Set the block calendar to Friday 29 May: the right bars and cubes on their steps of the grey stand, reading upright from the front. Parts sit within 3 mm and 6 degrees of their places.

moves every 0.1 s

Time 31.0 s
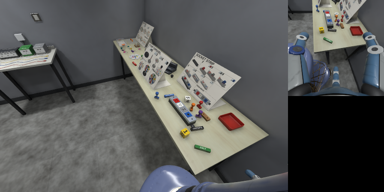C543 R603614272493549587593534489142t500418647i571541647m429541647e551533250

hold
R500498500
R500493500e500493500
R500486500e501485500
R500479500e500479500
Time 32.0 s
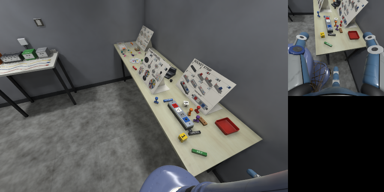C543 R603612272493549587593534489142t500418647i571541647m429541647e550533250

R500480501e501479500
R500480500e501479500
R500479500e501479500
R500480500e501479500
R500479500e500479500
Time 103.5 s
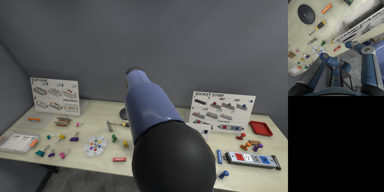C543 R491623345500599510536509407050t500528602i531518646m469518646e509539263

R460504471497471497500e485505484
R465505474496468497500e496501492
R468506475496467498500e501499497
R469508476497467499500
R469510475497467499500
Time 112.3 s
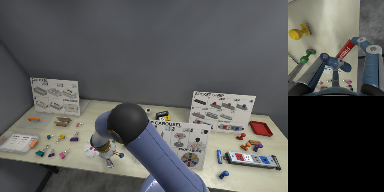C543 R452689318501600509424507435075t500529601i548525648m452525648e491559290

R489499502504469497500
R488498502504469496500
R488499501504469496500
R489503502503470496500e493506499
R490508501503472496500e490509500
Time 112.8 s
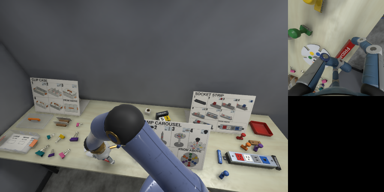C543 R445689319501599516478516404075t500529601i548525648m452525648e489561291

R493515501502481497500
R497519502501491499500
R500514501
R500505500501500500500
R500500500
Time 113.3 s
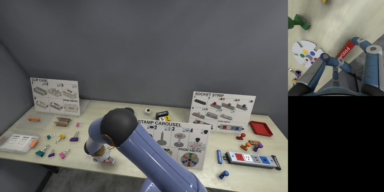C543 R444696320501598517491517402075t500529601i548525648m452525648e485566292

hold
hold
R500503500499500500500
R499507500
R499508501499499501500
R499506500
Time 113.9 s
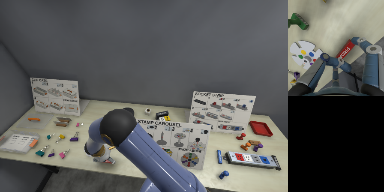C543 R443698320501599517491517402075t500529601i548525648m452525648e484568293

R500503500
R500501500
hold
hold
Rt500500501i507504500m494503500
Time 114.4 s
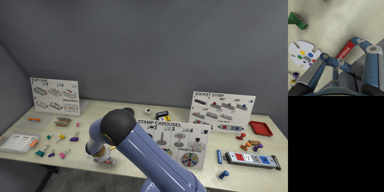C543 R443699320501599516491516402075t500529602i548525648m452525648e484568293

Ri509505499m492505499
Ri509505499m491505499
Ri505504499m495503499
Ri500502500m500501500
Ri497500500m502500500
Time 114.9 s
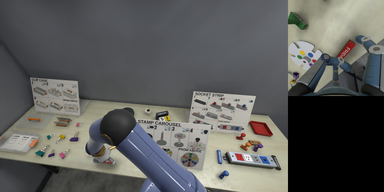C543 R443699320501599516491516402087t500529602i556531647m445530647e484568293

Rt500499499i497500500m503500500
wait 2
Rt500499499
Rt500500498e506502510
Re510503518
R501499501e511503518
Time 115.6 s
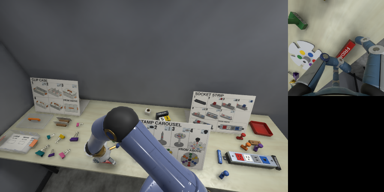C543 R443699320501599516491516402085t500528600i554531647m447530647e486569297

R500492500t500500499e510498511
R500483498t500499499
R500475494507500499500
R500473490516500498500
R498478485523500498500t500499499m500501500
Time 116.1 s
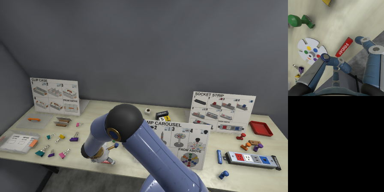C543 R443690318502596527492527404084t500527599i554531647m447530647e488562290

R498487483527501498500t500499498
R498492483530501498500t500500498
R498494483531501498500t500500499
R498494483531501497500
R498495483531500497500t500500501
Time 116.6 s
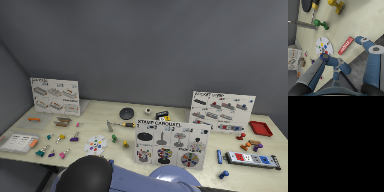C543 R443685312506575566492566426084t500526596i554531647m447531647e474566259

R498498483531500497500
R499502486530501497500t500501502e476548464
R500509495522501498500t500501502e480544482
R501514504513500499500t500501502
R501511506t500501502
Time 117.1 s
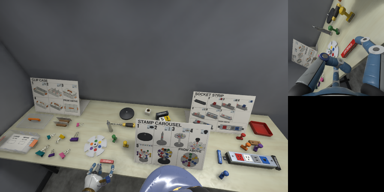C543 R442685308509537592496593463084t500527599i554531647m447531647e464586244

hold
Rt500499498
Rt500499499
Rt500499499
Rt500500499
R501501501
R501510505501500500500
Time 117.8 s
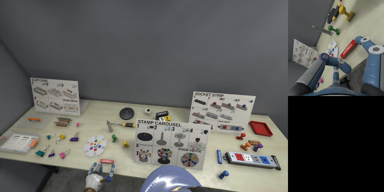C543 R442687309509535593496594465084t500527598i554531647m447531647e463588244

R502519511t500500501
R502520513
R502515511t500501502
R501509506t500501502
hold
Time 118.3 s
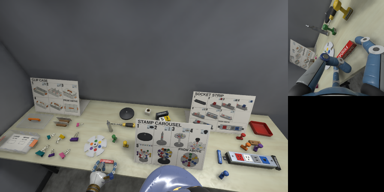C543 R443696314509534594496594466085t500528600i554531647m447531647e460596246

Rt500499498
Rt500499499
Rt500499499
Rt500500499
Rt500500499i494496500m506496500
Rt500500501i491495501m509494501
Ri491495501m509494501
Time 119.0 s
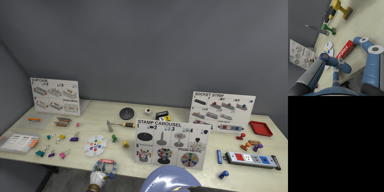C543 R443696314509534594496594466078t500527598i549528647m451528647e460596246

Rt500501502i491495500m509495500
Rt500501502i490496500m510496500
Rt500501503
Ri491498500m509498500
Rt500500501
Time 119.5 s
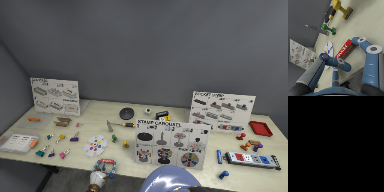C543 R443696314509534594496594466075t500528602i548526647m452525647e460596246

Rm509499500
hold
hold
R500490497
R500478493500500502500
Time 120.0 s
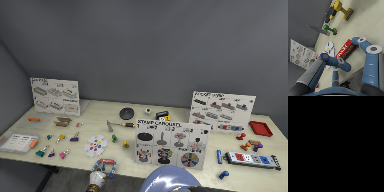C543 R443693313509534594496594466075t500528603i548526647m452525647e460595246

R501464490498503510500
R504455491496506519500
R510452501494508526500
R515453513493510529500
R518455521492512530500
